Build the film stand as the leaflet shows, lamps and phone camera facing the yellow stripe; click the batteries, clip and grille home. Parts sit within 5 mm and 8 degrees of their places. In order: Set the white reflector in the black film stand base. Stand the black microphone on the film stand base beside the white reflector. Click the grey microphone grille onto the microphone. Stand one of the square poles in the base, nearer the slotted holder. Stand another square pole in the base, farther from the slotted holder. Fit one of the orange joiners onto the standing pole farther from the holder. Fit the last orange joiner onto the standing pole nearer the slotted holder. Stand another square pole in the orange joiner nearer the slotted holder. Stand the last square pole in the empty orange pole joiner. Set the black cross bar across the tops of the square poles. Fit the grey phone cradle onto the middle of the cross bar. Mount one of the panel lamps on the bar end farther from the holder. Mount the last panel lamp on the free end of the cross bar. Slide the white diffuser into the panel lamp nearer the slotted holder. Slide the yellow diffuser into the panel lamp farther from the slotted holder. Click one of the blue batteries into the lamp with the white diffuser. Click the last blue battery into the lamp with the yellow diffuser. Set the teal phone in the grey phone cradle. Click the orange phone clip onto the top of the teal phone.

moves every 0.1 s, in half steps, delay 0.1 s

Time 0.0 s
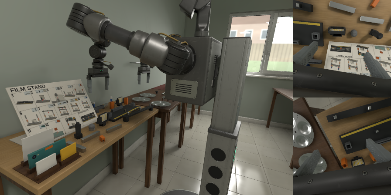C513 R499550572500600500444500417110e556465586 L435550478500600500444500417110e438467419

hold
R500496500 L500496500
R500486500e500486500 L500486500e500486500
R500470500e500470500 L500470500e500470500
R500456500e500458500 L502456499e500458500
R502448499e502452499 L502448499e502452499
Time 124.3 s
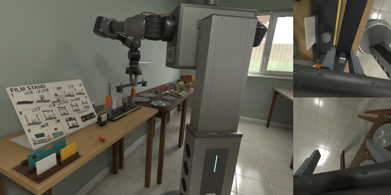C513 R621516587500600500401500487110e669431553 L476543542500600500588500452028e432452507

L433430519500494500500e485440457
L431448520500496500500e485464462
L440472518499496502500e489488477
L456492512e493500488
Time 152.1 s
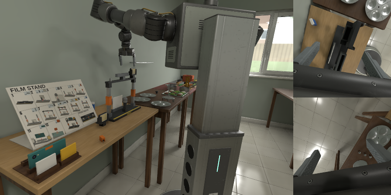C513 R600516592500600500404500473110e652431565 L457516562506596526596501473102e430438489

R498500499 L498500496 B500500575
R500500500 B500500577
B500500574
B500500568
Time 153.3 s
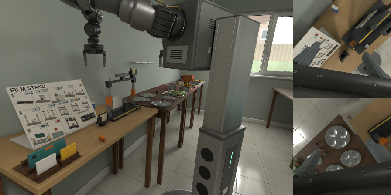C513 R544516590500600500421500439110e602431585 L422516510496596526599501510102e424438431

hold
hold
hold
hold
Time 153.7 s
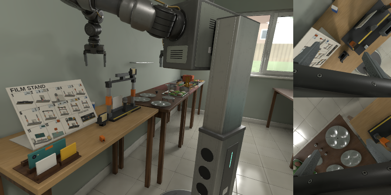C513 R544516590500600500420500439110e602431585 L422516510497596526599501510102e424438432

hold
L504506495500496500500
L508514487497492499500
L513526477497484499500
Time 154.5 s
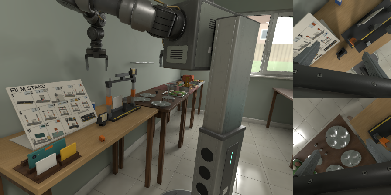C513 R544516590500600500421500439110e602431585 L427525502493597521596501528102e422443429

L533560446492464496500
L533560446492464496500
L533560446492464496500e496524501
L531564452491464494500
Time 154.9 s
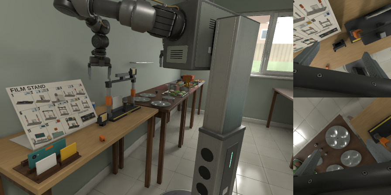C513 R544516590500600500421500439110e602431585 L434539490491599512584501555102e421449428

L526568460493464493500
L520572472493464493500
L512576482493464493500
L506582491495464493500
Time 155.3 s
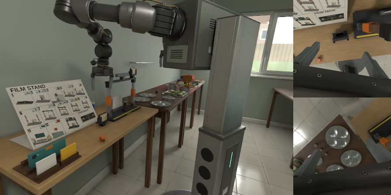C513 R544516590500600500420500439110e602431585 L438552484493600506569500573102e420457431

L502586496495464493500
L501586497495466493500e503554522
L502584499495470493500e504550519
L502578499498476494500e505548514
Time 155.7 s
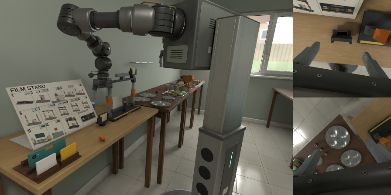C513 R544516590500600500420500439110e602431585 L439570483497600501549501587102e420469436

L502568499499482496500e505544511
L502550499e505532511
L502532499
L500514500
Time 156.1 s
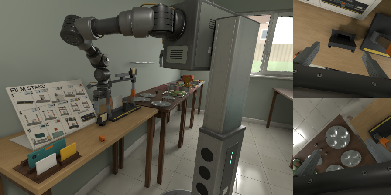C513 R544516590500600500421500439110e602431585 L439583483500600500539500592102e421476438

hold
hold
L498498501500498500500
hold
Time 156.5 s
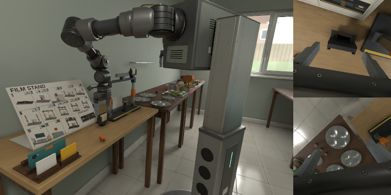C513 R544516590500600500421500439110e602431585 L439584482500600500539500592102e421476438

L501504502
L503512501
L503522501
L500534500
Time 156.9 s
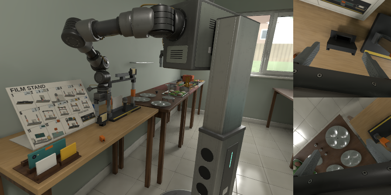C513 R544516590500600500421500439110e602431585 L439586483500600500538500592102e422478439

L500538500
L500532500
L502520499
hold
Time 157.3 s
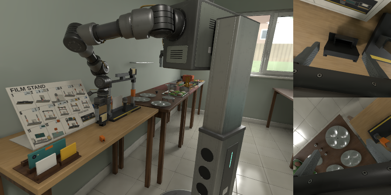C513 R544516590500600500421500439110e602431585 L439593483500600500538500592102e423482440

hold
hold
L500500500500500500460
L500500500500500500460
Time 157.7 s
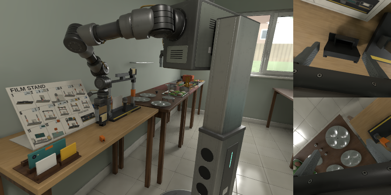C513 R544516590500600500421500439110e602431585 L439593483500600500538500592098e423482440

L500500500500500500460
L500498500500500500460
L500498500500500500490
L500500500500500500490
L500500500500500500490
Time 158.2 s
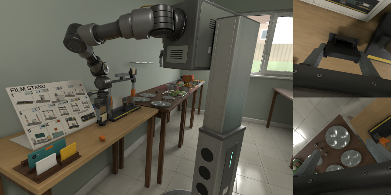C513 R544516590500600500421500439110e602431585 L439593483500600500538500592075e423482440

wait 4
L501488502
L501472502
L500448500
L502426499
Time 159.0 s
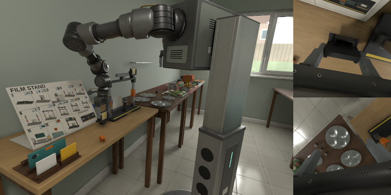C513 R544516590500600500421500439110e602431585 L439588483500600500538500592075e422479439

L502404499500502500500e490434485
L500392500
L500386500
L499386498500502500500
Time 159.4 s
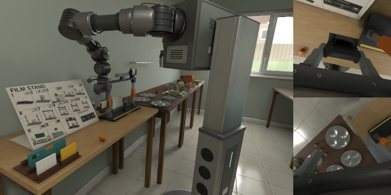C513 R544516590500600500421500439110e602431585 L439563483500600500539500592075e420465434

L500386500500504500500
L500386500
L503392508e508426494
L505396521499502498500e516412509
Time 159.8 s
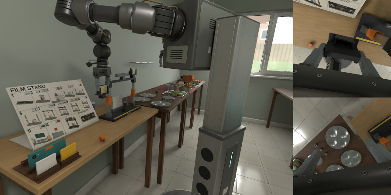C513 R544516590500600500421500439110e602431585 L439541484500600501541500591075e420451430

L509406542e521418531
L512418560498504501500e528426551
L514430577e535432568
L515438589500502500500e538444576
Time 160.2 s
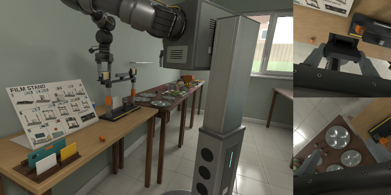C513 R544516590500600500420500439110e602431585 L442524497500600500543500590075e426435439

L517448592500502500500
L515458586
L512478567
L508494548
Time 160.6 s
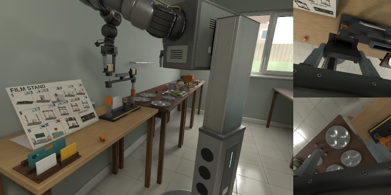C513 R544516590500600500421500439110e602431585 L445517513499600499544501590075e433429454

L505508525502502499500
L502512511
L500510500
hold
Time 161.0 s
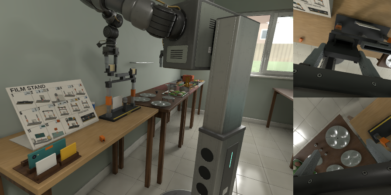C513 R544516590500600500421500439110e602431585 L445519515500600500544500590075e434431458

hold
hold
hold
L500502500
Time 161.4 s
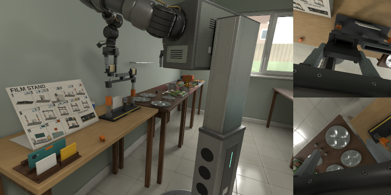C513 R544516590500600500421500439110e602431585 L445519515500600500544500590075e434431457

L500506500
L500508500499498503500
L500508500
L500508500
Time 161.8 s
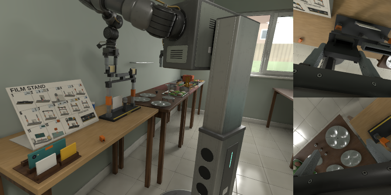C513 R544516590500600500420500439110e602431585 L445521515499600500544501590075e434432458

L500510500
L500510500
L500510500
L500510500
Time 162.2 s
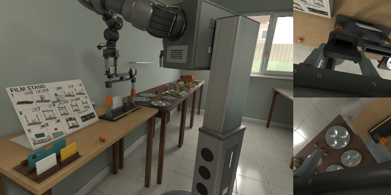C513 R544516590500600500420500439110e602431585 L445523515499600500544501590075e434433459

L500510500
L500510500
L500510500
L500510500
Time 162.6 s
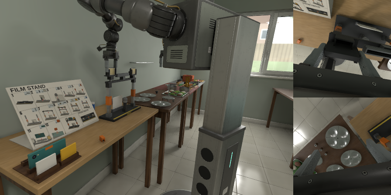C513 R544516590500600500421500439110e602431585 L445526515499600500544501590075e433435459

L502510499
L502510499
L500510500
L500506500
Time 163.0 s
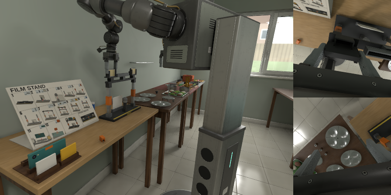C513 R544516590500600500421500439110e602431585 L445527515499600500544501590075e433436460

hold
hold
hold
L500502500500500500513
hold
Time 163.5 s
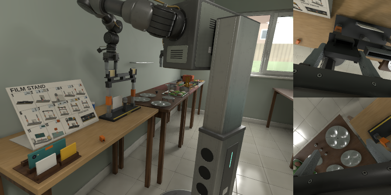C513 R544516590500600500421500439110e602431585 L445527515499600500544500590075e433436459

hold
hold
L499494498
L499482498
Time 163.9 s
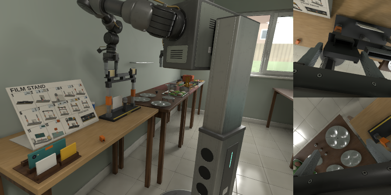C513 R544516590500600500420500439110e602431585 L445527515499600500544500590088e433436459

L500458500
L502434499e514454488
L500422493500496500500e514446481
L499424481500490500500e514442471
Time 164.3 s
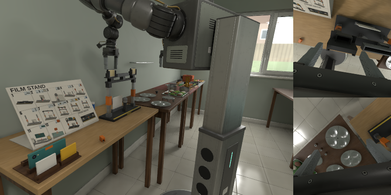C513 R544516590500600500421500439110e602431585 L445514514499600500542500591088e435428457

L495448460500484500460e504454456
L488484436500478500460e485480440
L482518418499474498460e468510428
L479540403499470498460e461528418
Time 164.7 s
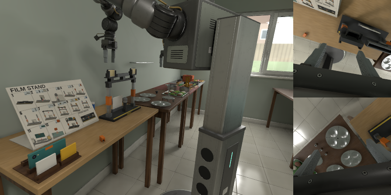C513 R544516590500600500420500439110e602431585 L442512501499600500527500596051e432423445

L479552398499470498473e462536412
L480554397500468500500
L482552396500468500500
L483554393500468500500
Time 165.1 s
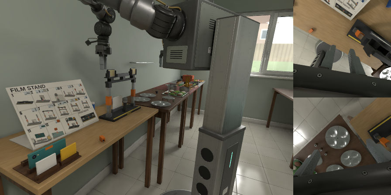C513 R544516590500600500421500439110e602431585 L439522482499600500507500600031e425432426

L481554394500470500500
L479554395500470500500
L479554395500470500500e498548397
L482554396499468498500
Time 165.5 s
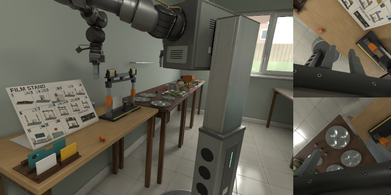C513 R544516590500600500421500439110e603431585 L434533460499600500485499599031e423443405

L483552398500468500500
L482554396498468501500
L479554395498470501500
L480554397500470500500
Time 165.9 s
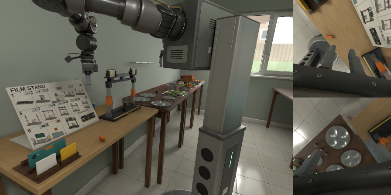C513 R544516590500600500420500439110e603431585 L431544439500600500463500593031e427456382

L480554397500470500500
Re502500499 L482554396500468500500e559564402
L481552394498468501500e560542411
L480552390498468501500e561516419
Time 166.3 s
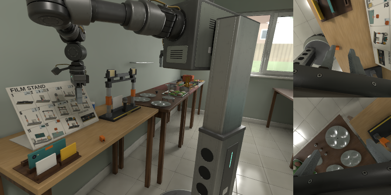C513 R544516590500600500420500439110e603431585 L426557414500600500441500581031e438469362

L479552391498468501500e559504431
L479552395500468500500
L479554398500470500500
L482554399501470502500
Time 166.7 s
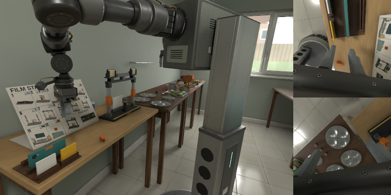C513 R544516590500600500420500439110e602431585 L423567395501600500426500568031e449470349

L481554401499470503500
L483558405498470501500e529514478
L485560418500476500500
L488556440501482502500
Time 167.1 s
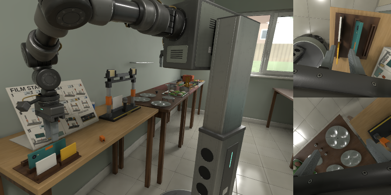C513 R544516590500600500421500439110e602431585 L419578376500600500414500552031e455472344

L493548461500488500500
L497536485
L499522498
L500508500
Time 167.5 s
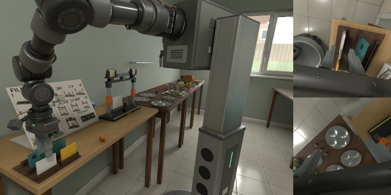C513 R544516590500600500420500439110e602431585 L418587371500600500412500547031e453473346

hold
hold
hold
L501508502501496502500
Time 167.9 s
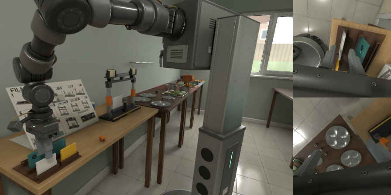C513 R544516590500600500421500439110e602431585 L418587371500600500412500547031e453473346

L502516503499494503500
L501522502e480496516
L501522502500498500500e474492522
Le485496513
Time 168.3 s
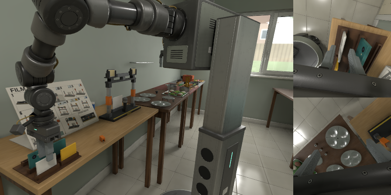C513 R544516590500600500421500439110e602431585 L418591371499600500410500544031e450473349

L498504501
hold
L500498500500500500469
hold
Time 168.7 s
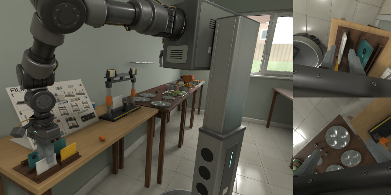C513 R544516590500600500421500439110e602431585 L418591371499600500410499544029e449472349

hold
hold
hold
hold
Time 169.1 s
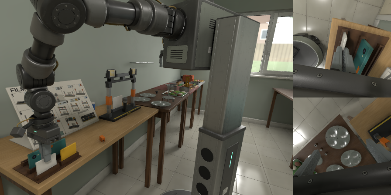C513 R544516590500600500421500439110e602431585 L418591371499600500410500544004e449472349

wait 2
L501488502
L501474502
L502450499e521480478
L503430501e530476472
